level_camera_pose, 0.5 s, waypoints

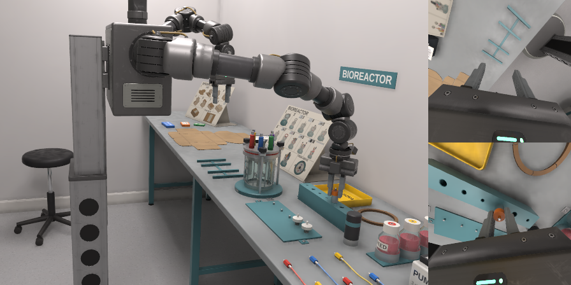R 418 458 1247, 0 100 0, 84 0 -54, 22. L 43 245 1784, 0 100 0, -76 0 -65, 60. Base. Camera 552, 1 24 97, 100 -5 0
R605615562500600500584500446022 L511561696500600500424500435060 B500500500

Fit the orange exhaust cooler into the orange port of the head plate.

R602602565500600500584500446011 L511561696500600500423500436060
